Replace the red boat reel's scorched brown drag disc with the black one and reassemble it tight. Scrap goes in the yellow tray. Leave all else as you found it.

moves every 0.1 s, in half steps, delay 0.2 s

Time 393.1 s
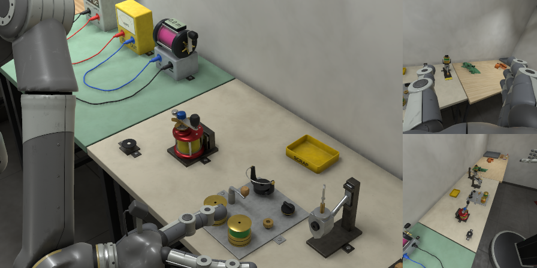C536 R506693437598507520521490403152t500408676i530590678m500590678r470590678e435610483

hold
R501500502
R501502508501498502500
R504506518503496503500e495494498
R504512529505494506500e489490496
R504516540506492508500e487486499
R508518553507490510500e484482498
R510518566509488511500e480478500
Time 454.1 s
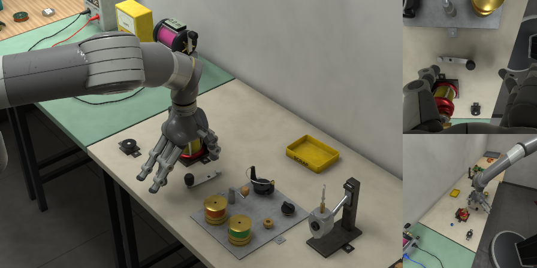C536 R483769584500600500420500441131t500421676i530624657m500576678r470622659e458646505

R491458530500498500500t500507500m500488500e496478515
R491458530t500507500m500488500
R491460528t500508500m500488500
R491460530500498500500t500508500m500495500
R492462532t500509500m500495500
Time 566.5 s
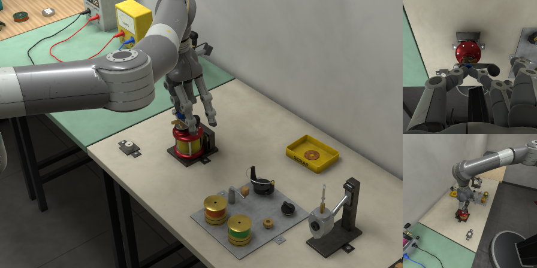C536 R480747615501600500529500404000t500486676i530597676m500505676r470596676e461663519

R497514503498604501500e495464513
R497514503500604500500e494460516
R497514503500604500500e492458517
R498514505500608500500e491460519
R500514504500608500500e490462522
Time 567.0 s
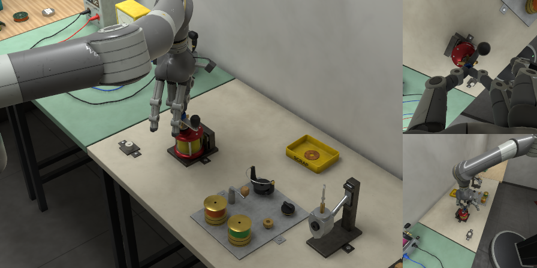C536 R479747615500600500435500424000t500486676i530597676m500505677r470596676e459650522

R500516504500608500500e488462523
R500516504500608500500e486462524
R502516505501610502500e485464526
R504516505501608502500e484466529
R503512503500598500500e484468529
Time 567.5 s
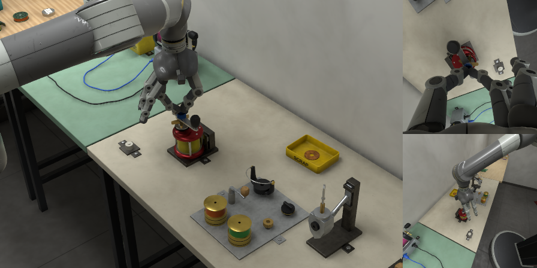C536 R478747616500600500400500506000t500486676i530597676m500505677r470596676e455638529

R503502503498558501500e488478516
R503494501500510500500
R501492497500454500500i500499500m500485493r500499501
R498494496500410500500t500513495r500499500e517532475
R498498496500394500500i500499500m500484493r500499500
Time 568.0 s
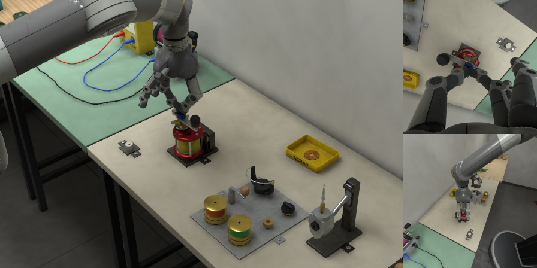C536 R479746616500600500407500536000t500487676i530596676m500505677r470596676e453633531

R501500497500394500500i500499500e518544472
R501500497500392500500m500484492
R501502497500392500500e515548474
R503502497500394500500
R504502498500394500500t500506497i500492503m500493497r500492503e511548480
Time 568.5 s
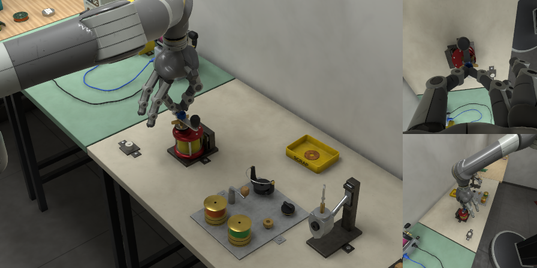C536 R479745615500600500422500438000t500487676i530594676m500505677r470595676e458646524

R504500500500394500500t500502498i500499500m500498499r500499501
R502500499500394500500i500508497m500498499r500508497e508548488
R501500502500396500500i500514494m500498499r500514494
R503502501500398500500i500513494r500512493e505550491
R503500501500398500500t500503499i500509495r500509495
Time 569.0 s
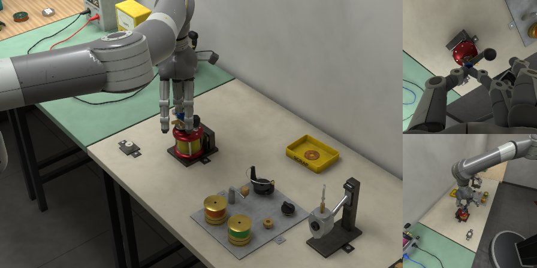C536 R479745615500600500512500401000t500486676i530599674m500506677r470600674e461659520

R503502501500398500500i500506496r500506496e502546495
R501500502500398500500
R501500502500400500500i500502498r500502499e499548498
R502500504500400500500i500502499m500498499
R502502504500398500500e497544503
